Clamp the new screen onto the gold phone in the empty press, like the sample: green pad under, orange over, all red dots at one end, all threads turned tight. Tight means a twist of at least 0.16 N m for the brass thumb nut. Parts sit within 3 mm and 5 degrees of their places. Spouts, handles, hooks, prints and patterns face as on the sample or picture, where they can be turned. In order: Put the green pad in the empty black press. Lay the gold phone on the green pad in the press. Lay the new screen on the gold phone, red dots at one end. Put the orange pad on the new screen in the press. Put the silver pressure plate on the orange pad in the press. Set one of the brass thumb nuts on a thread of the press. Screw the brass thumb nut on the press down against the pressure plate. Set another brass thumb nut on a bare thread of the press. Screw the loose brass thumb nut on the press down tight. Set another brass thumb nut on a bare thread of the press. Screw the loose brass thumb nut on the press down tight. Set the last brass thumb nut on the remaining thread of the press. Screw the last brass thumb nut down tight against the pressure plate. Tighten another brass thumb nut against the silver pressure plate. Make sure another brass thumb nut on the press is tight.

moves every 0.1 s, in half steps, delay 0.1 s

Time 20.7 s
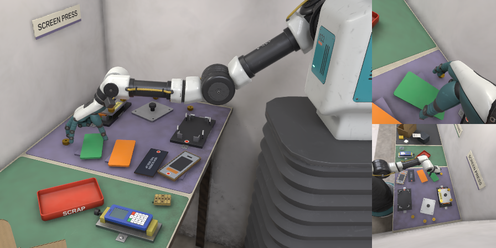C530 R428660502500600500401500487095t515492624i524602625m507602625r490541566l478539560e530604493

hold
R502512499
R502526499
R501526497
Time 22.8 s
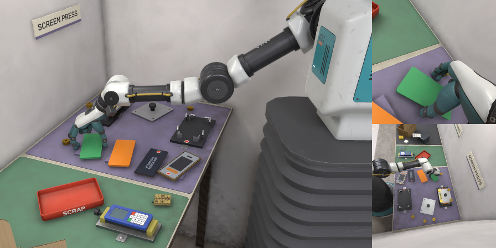C530 R428667503500600500401500487076t515495624i524589626m506584625r490541566l478539560e529603492

Ri500496500m500495500
Ri500496500m500495500
Ri500496500m500495500
Ri500496500m500495500
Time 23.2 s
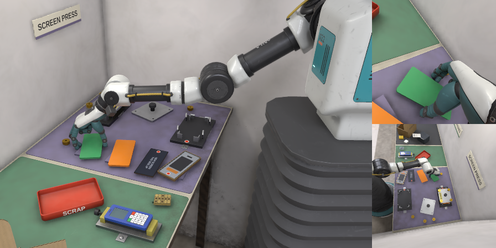C530 R428667503500600500401500487071t515495624i524585626m506578625r490541566l478539560e529603492

Rt500502501i500501500m500499500
Rt500506501i500499500m500498499r500500499l501500499
Rt500512501i500496499m500496498r500500497l501500497
Rt500514501i500494499m500494498
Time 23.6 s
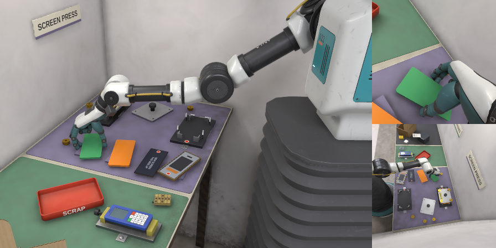C530 R428667503500600500401500487066t516499625i524584626m506576625r490541565l479539559e529603492

Rt500511501r500500497l501500497
Rt499510501i500494500m500491498r500500497l501501497
Rm500490498
Rr500500497l500500498
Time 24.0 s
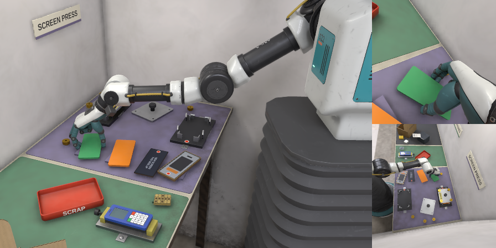C530 R428667503500600500401500487064t516501625i524582625m507577625r490540561l480540555e529603492

Rl500500498
R503496496r500501497l500500498
R498494496
R498492496
R501486497i500497500r499501498l500501499
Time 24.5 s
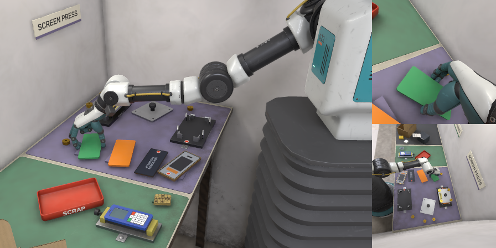C530 R427667502500600500401500487063t516500625i524580625m507577625r491541558l479540552e528601492

R504478498
R504472500
R504478500t499511501i500501500r500501499l500501499
hold
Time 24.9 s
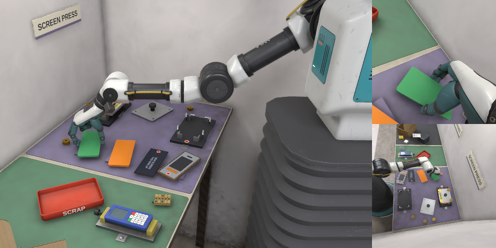C530 R427663502500600500401500487062t516500625i524578625m507576625r490542556l479541551e529603492

hold
Rt499510500i499498500m499491498
R501492497
R504478498
